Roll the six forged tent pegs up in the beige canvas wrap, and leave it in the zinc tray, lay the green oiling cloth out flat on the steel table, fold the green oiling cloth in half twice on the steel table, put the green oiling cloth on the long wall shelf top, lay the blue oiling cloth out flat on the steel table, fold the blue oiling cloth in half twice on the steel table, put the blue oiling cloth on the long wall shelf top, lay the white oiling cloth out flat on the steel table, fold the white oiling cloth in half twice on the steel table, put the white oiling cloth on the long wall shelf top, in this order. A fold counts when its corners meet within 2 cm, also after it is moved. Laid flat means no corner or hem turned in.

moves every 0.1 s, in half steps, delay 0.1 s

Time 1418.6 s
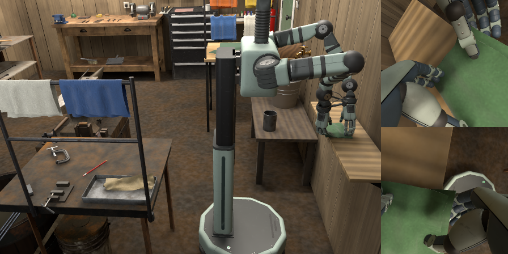C528 R659697600554569547453572449035t512516604i518564605m503563606r489564603e645599547 L679698603502598520508480598081t513510603i518410604m503410605r489411602e653591650

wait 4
R499498503
R500498504500504500500
R500498509501506502500
R502500515501510502500 Lm500500501
R505500518503512501500
R506498519504514502500
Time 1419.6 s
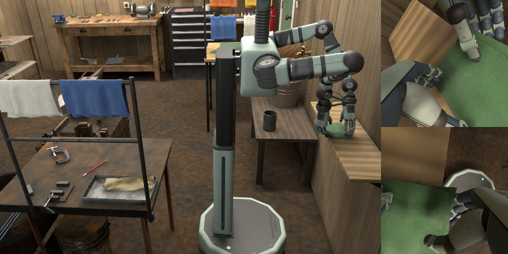C528 R660696602556570545450572451035t512516604i518564605m503563606r489564603e645599549 L679698603502598520508480598081t513510603i518410604m503410605r489411602e653591650

R505498520504514502500
R504500523503514501500t501501500m500499500r500499500
R504500523501514502500i500499500 Lm500501500
R504500523501512502500t500502500i500498500m500498500r500498500
R502500520503512501500t500503500r500496500
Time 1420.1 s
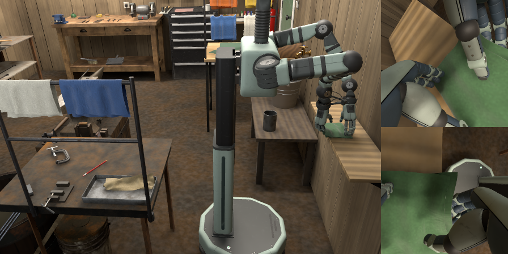C528 R662696607560570540443572460035t513516604i518564605m503563606r489563603e646601554 L679698603502598520508480598081t513510603i518410604m503410606r489411602e653591650

R501502513502510499500t500508499i500496499m500497499r500494500
R498502505500506500500t500502500i500497500m500497500r500498500
Rt500502500m500498500r500497500
R497502499t500506499i500496500m500497500r500496500
R495502498t500501500i500498500r500497500
